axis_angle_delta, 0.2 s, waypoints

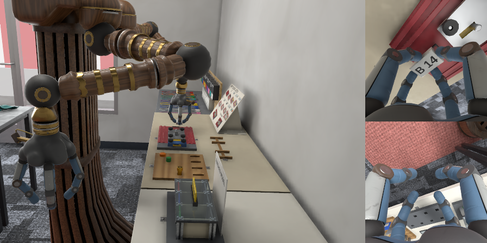R 47 -720 199, 0 0 -100, 94 34 0, 60, tips 0 -40 179, 40 0 179, 0 40 179, -40 0 179. L 423 442 75, 0 0 -100, -2 -100 0, 65, tips 0 41 179, 26 0 179, 0 -44 178, -29 0 179. Base. Camera 349 -1459 644, 5 96 -29, 100 -3 5

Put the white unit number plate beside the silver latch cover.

right position: 0.0 0.0 0.0; rotation: 0.88 0.44 0.19 0.1; gripper: 6.0; thumb: 0.0 0.0 0.0; index: 0.0 0.0 0.1; middle: 0.0 0.0 0.1; ring: 0.0 0.0 0.1
left position: -1.9 0.1 -1.1; rotation: -0.04 0.26 0.96 2.1; gripper: 5.0; thumb: 0.0 -0.9 -0.4; index: -1.3 0.0 -0.7; middle: 0.0 1.4 -0.5; ring: 1.4 0.0 -0.7
base: 0.0 0.0 0.0
